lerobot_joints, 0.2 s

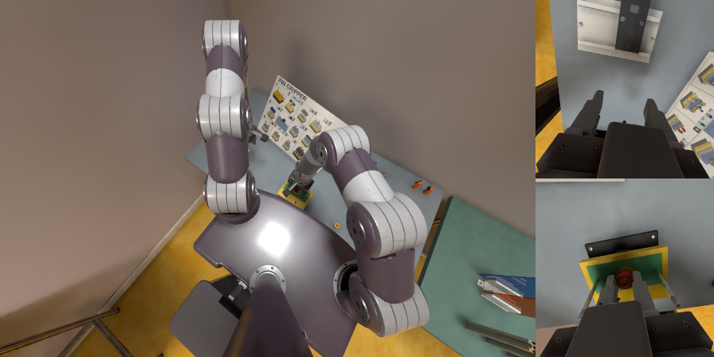R joints -49 53 32 84 0 11 49, 306 93 81, 0 0 -100, -1 -100 0, 26. L joints 36 47 16 114 -2 3 56, 325 381 148, 1 1 -100, 100 -1 1, 65. Torso joints 916. Base. Camera -11 37 917, 31 22 -92, 57 -82 0
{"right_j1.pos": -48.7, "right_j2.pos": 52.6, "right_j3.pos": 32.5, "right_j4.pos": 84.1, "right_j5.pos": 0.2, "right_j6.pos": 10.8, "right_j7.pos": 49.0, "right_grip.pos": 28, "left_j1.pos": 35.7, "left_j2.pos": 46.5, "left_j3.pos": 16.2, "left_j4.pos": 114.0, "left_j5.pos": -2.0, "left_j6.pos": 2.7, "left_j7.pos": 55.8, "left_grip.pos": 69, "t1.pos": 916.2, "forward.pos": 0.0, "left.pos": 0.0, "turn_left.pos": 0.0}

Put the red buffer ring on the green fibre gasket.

{"right_j1.pos": -48.4, "right_j2.pos": 52.9, "right_j3.pos": 32.6, "right_j4.pos": 83.9, "right_j5.pos": -0.2, "right_j6.pos": 10.5, "right_j7.pos": 49.1, "right_grip.pos": 0, "left_j1.pos": 35.7, "left_j2.pos": 46.5, "left_j3.pos": 16.2, "left_j4.pos": 114.0, "left_j5.pos": -2.0, "left_j6.pos": 2.6, "left_j7.pos": 55.7, "left_grip.pos": 69, "t1.pos": 916.2, "forward.pos": 0.0, "left.pos": 0.0, "turn_left.pos": 0.0}
